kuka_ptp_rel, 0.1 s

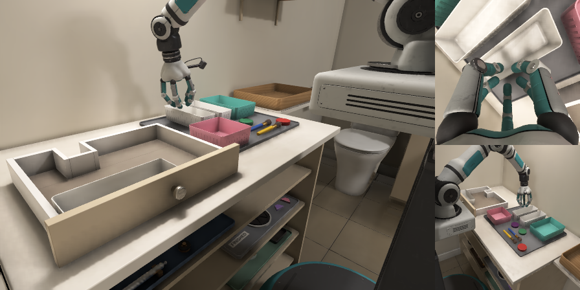R joints -14 49 80 -16 55 -65, 673 94 893, 0 -24 -97, 2 97 -24, 35, tips 0 -25 146, 24 -7 147, 15 21 146, -15 20 146, -24 -8 147. Torso joints 694. Base. Camera -16 703 1103, 59 -71 -38, -76 -65 4

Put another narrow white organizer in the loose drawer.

PTP_REL {A1 0.07, A2 0.45, A3 -0.15, A4 -0.06, A5 -0.31, A6 0.04}
